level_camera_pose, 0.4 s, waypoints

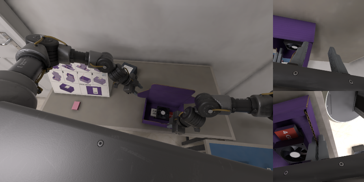R 197 690 164, -25 97 6, -20 0 -98, 3. L 22 625 365, 59 81 -5, 19 -8 98, 48. Base. Camera 1551, 0 86 51, 100 0 0
R549672291475597506480500402003 L506656341559581495519492598048 B500500500

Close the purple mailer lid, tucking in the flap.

R549674291475597505480500402000 L507656341561579493520494598048
